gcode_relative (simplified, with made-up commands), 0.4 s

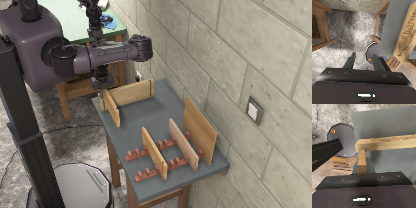R 305 -31 129, 0 0 -100, 98 -21 0, 14. L 435 235 240, 0 0 -100, -22 -98 0, 50. Base. Camera -290 -1264 1286, 45 59 -67, 80 -60 0

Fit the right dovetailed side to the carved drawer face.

T1 G91 G1 X0.7 Y0.2 Z-18.3 A-0.8 B0.1 C-0.2 S0.0
